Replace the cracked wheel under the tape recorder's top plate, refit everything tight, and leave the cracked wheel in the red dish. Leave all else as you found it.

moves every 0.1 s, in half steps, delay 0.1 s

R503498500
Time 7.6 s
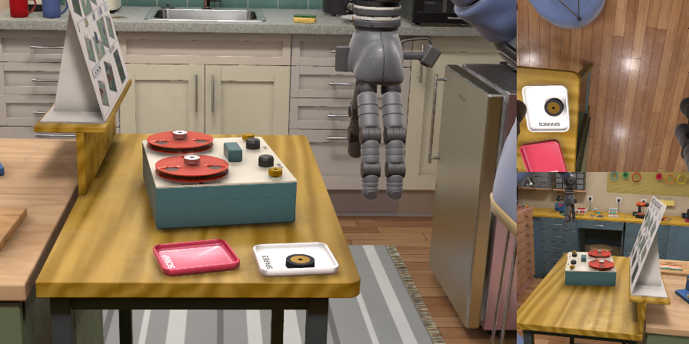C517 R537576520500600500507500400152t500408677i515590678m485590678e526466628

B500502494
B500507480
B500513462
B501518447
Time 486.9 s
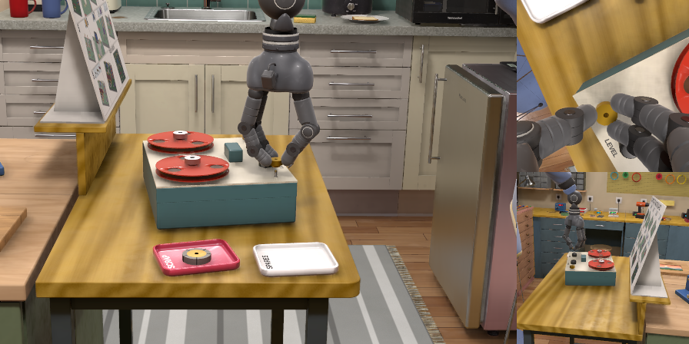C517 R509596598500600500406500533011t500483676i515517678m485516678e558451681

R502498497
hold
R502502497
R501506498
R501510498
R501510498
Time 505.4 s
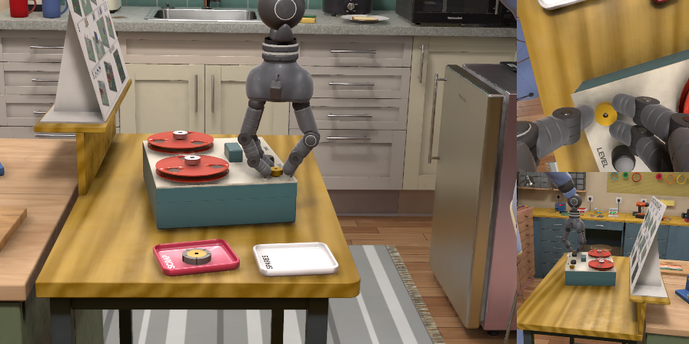C517 R509600598500600500401500516016t500480677i515518678m485518678e562446672

R501498496502576501500t500507497i500495498m500495498
R500498497502596501500t500509496i500493497m500493497e480522523
R500498497500602500500t500508497
R501498496500604500500i500494498m500494498e481526525
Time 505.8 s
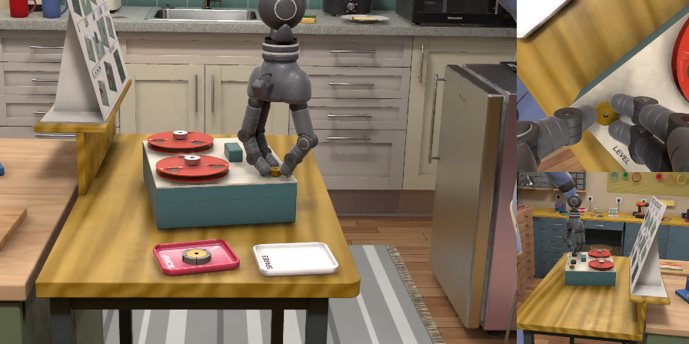C517 R509600598500600500419500559012t500482676i515516677m485516677e559449675

R500498497500604500500
R500498497502604501500e480524520
R498498499502604501500
R500498497500604500500e483524519
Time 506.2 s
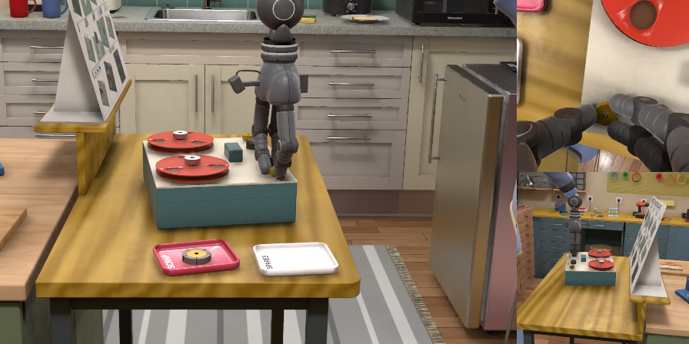C517 R509600598500600500481500598011t500482676i515516677m485516677e555454681

R498498499500604500500
R498496499500604500500
R500498500503604500500e481528518
R500498500503602500500
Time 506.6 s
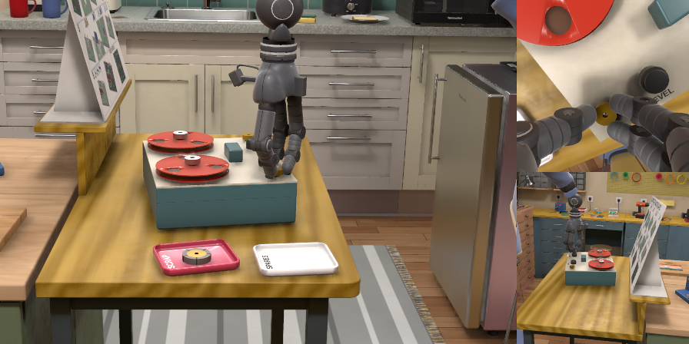C517 R508600598500600499553501585011t500482676i515516677m485516677e552459685

R500498500502600501500e485524516
R500498500500598500500
R502498501500600500500e487522517
R502498501500600500500
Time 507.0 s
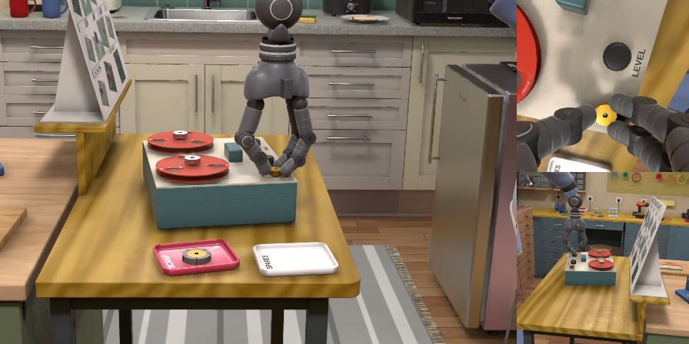C517 R508600598500600500596500528011t500482676i515516677m485516677e549464689

R502498501502600501500
R502498501500600500500e486526515
R503498500501600498500
R503498500501598498500
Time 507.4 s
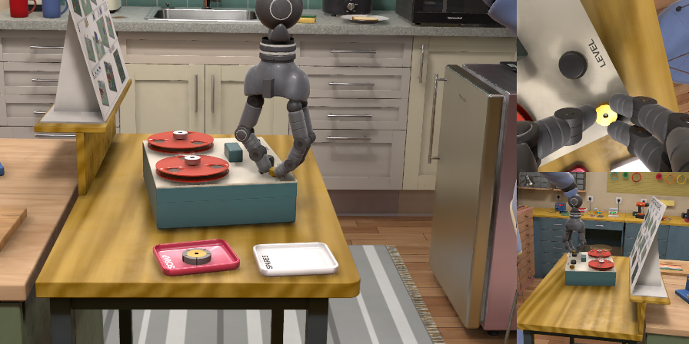C517 R508600599500600500590500457011t500482676i515516677m485516677e546469693

R503498500502598501500e487524513
R504498501502600501500
R504496498500600500500e490520513
R504498498500600500500
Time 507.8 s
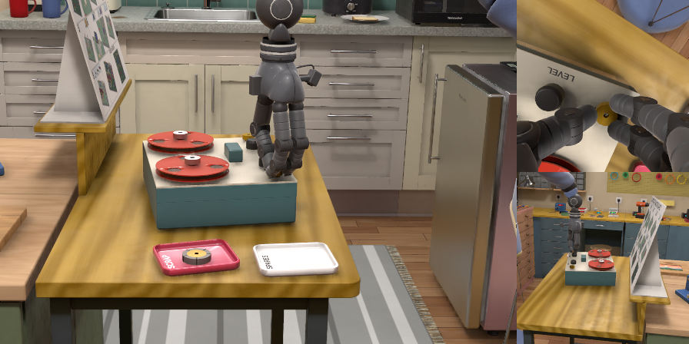C517 R508600599500600500540500408011t500483676i515516677m485516677e544474695

R504498498500600500500e490522510
R505498496500600500500
R505498496500600500500e490522510
R504498495500600500500
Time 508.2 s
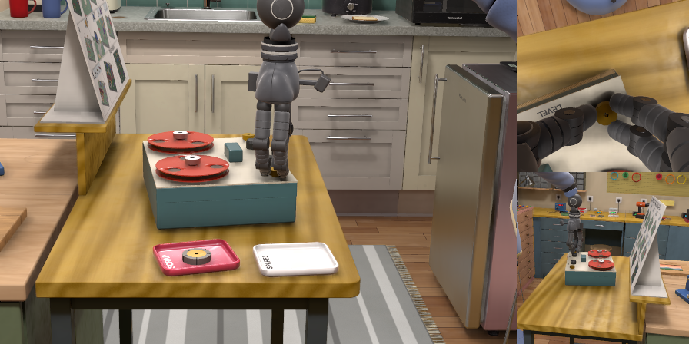C517 R509600599500600500469500405011t500483676i515516677m485516677e542478697

R504498495500598500500
R502498497500600500500e490522507
R502498497500590500500
R502498497502556501500
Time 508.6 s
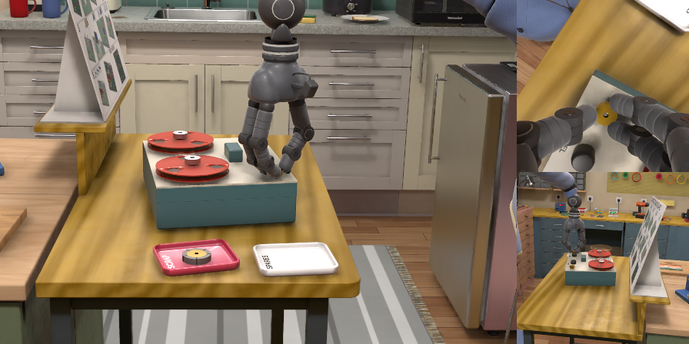C517 R509600599500600500414500449011t500483676i515516677m485516677e540482699

hold
hold
hold
hold
R501498498500498500500t500505498i500496499m500496499
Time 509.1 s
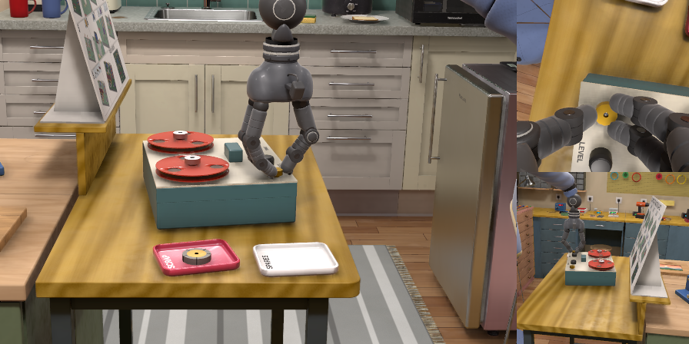C517 R509600599500600500404500472011t500483676i515516677m485516677e539483699

R501498498500494500500t500502500i500499500m500499500
R501498498500492500500t500499500i500501500m500501500
R501498498500486500500t500498500i500502500m500502500
R501498498500456500500t500497500i500503500m500504500e505492496
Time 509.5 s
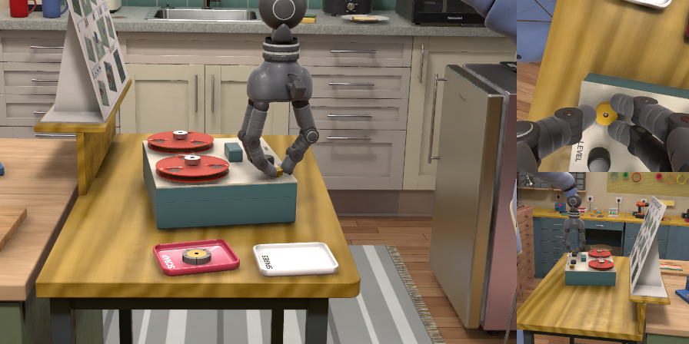C517 R509600599500600500405500468013t500482676i515517678m485517678e539483699

R501496498500422500500
R501496498500404500500t500498500i500502500e509482495
R500496500500402500500
R498496499500400500500e510482493
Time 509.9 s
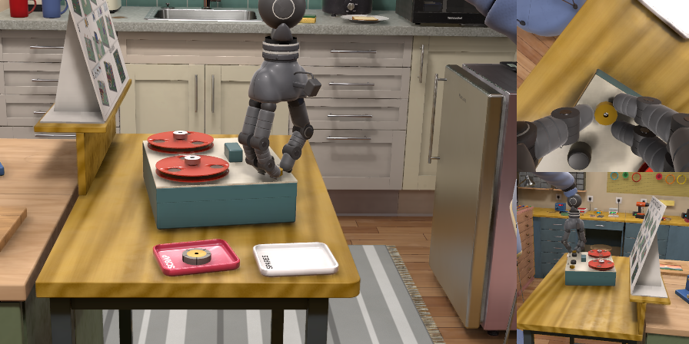C517 R509600599500600500430500429019t500479676i515520678m485520678e540480698

R498498499500400500500t500499500i500501500m500501500
R500498497500400500500t500499500e509482492
R500498497500402500500t500498500i500502500m500502500
R500496497500400500500e510480487
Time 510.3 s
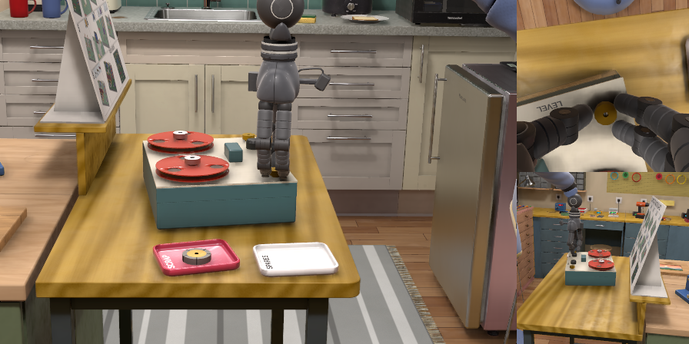C517 R509600599500600500495500400021t500478676i515521678m485521678e543476697

R500498497500400500500
R500498497500400500500e510480487
R498498496500402500500
R500498497500402500500
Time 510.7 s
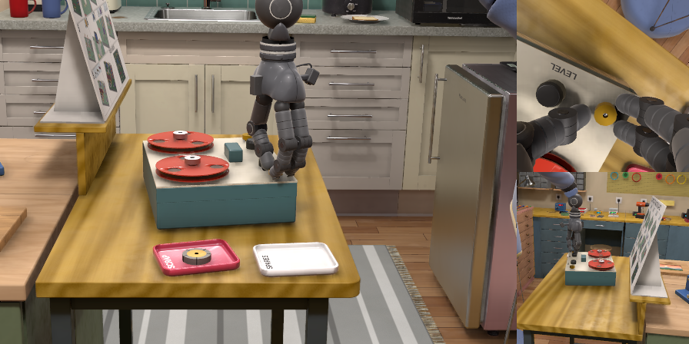C517 R508600599500600500562500422024t500476676i515522678m485522678e545472694

R501498496500400500500e510480487
R501496496500400500500
R502496494500400500500e512478484
R504498495499400502500
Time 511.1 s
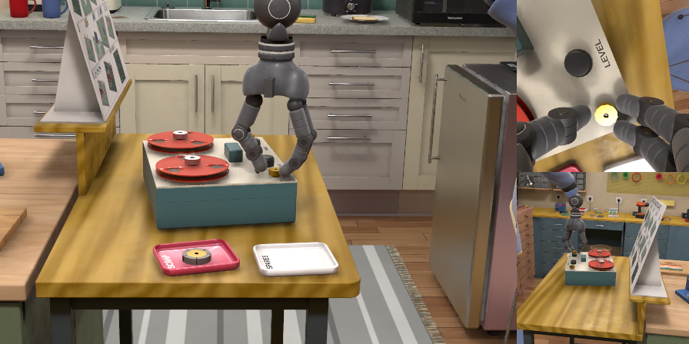C517 R508599599500600500598500482024t500476676i515522678m485522678e547467691

R502498497499400502500e514478485
R502498497500400500500
R502498494500398500500e512478481
R502498494500398500500
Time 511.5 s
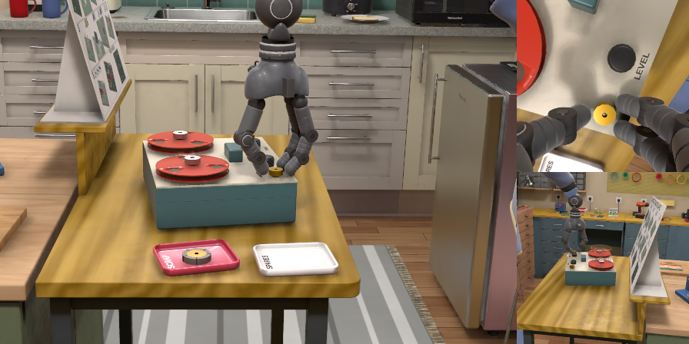C517 R508599598500600500585500552024t500476676i515522678m485522678e550462687

R504498495500396500500e515478484
R504498498500396500500
R504496498500396500500e516478482
R504498498500396500500
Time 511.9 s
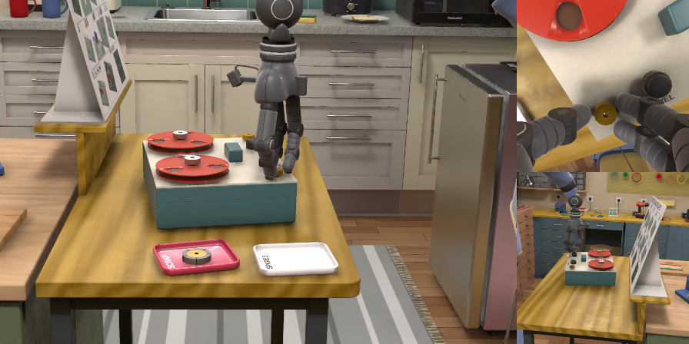C517 R508600598500600500527500596024t500476676i515522678m485522678e553457683

R504498498500396500500e516478482
R506498499500396500500
R504496498498396499500e517478481
R504498501498396499500
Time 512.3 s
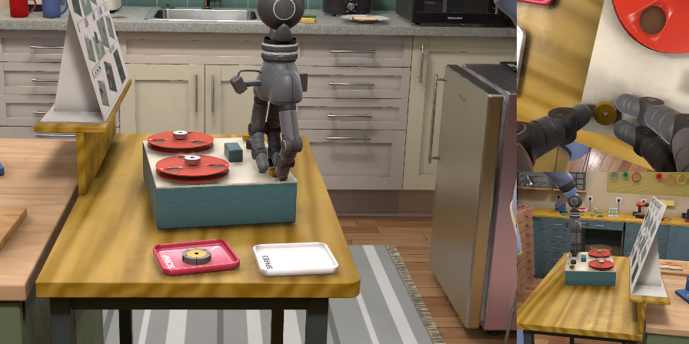C517 R509600598500600500454500589024t500476676i515522678m485522678e557452679

R503500500500398500500
R503500500500400500500e513482477
R503498500500414500500
R503498500500452500500
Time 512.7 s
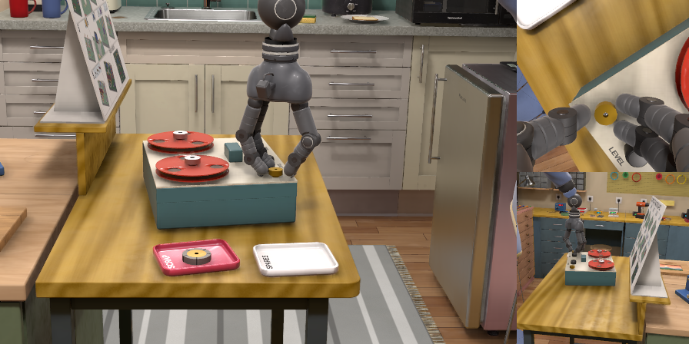C517 R509600598500600500406500534024t500476676i515522678m485522678e560447674

hold
hold
R501498498500500500500
hold
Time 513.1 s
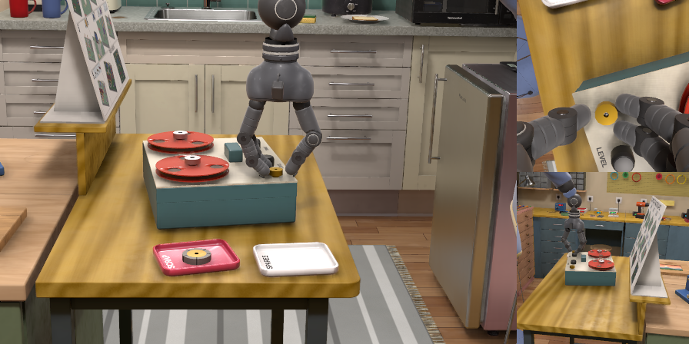C517 R509600598500600500401500513024t500476676i515522678m485522678e561446672

hold
R502498497500504500500t500504500i500495500m500496500
R501498498502506501500
R500498497502508501500i500495500m500496500
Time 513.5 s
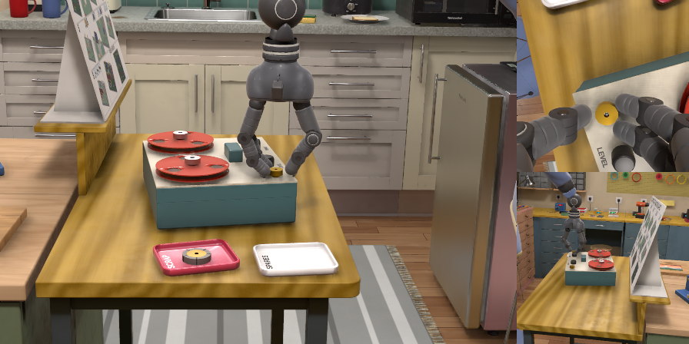C517 R509600598500600500401500515020t500478676i515521678m485521678e561446673

R501498496500514500500t500504500i500501500m500496500
R502498497500544500500i500501500m500496501
R502498497500578500500t500501500i500497499m500499500e485518519
R501498496500598500500t500504498i500493498m500496498
